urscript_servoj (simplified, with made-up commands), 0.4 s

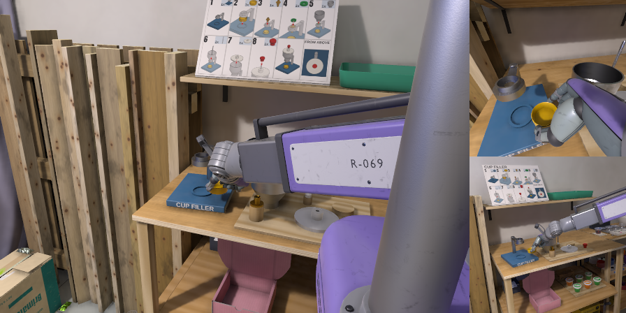R joints -46 71 96 -54 -40 129, 597 448 878, 37 53 -76, 82 -57 0, 27, tips 15 16 122, 15 83 123, 6 35 81, -8 30 73, -18 32 66. Torso joints 711. Camera -269 268 1300, 92 15 -36, 17 -99 3
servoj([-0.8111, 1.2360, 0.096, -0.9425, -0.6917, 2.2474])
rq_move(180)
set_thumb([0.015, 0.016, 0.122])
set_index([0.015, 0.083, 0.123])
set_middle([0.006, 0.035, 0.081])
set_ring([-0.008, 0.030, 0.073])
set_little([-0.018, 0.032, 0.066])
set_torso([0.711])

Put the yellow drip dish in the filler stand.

servoj([-0.8094, 1.2285, 0.129, -0.9496, -0.6909, 2.2586])
rq_move(220)
set_thumb([0.015, 0.020, 0.122])
set_index([0.015, 0.079, 0.123])
set_ring([-0.009, 0.031, 0.072])
set_little([-0.017, 0.032, 0.066])
